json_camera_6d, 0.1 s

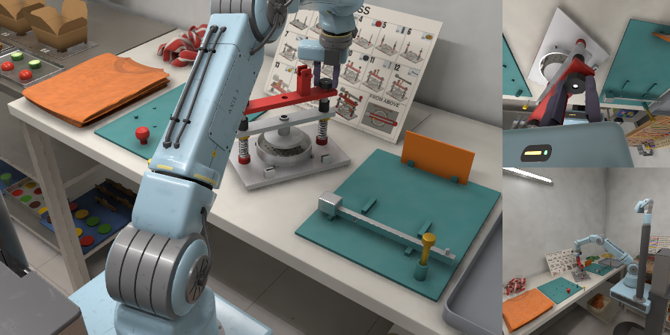R 180 -190 1183, 2 81 59, 96 16 -24, 29. Base. Camera 1580, -2 -81 -59
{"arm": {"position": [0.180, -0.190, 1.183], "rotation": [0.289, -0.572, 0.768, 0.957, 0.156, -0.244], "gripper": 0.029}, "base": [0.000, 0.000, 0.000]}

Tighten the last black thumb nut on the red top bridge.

{"arm": {"position": [0.183, -0.190, 1.182], "rotation": [0.289, -0.571, 0.768, 0.957, 0.146, -0.251], "gripper": 0.041}, "base": [0.000, 0.000, 0.000]}
